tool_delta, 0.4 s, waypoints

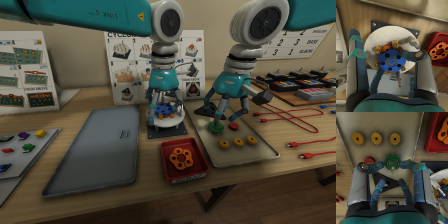R 158 213 262, 0 100 0, -82 0 58, 48, tips 0 -31 123, 31 0 123, 0 31 123, -30 0 123. L -13 212 296, -1 100 0, 91 1 -42, 51, tips 0 30 123, 83 0 119, 0 -35 123, -80 0 120. Base. Head -10 38. Camera 285, 0 62 79, 100 0 0

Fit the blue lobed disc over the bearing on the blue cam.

R500500500500500500499i501500500m500501500r500500500 L500500501500500500506t500504500i500500500m500496500r500500500 B500500500
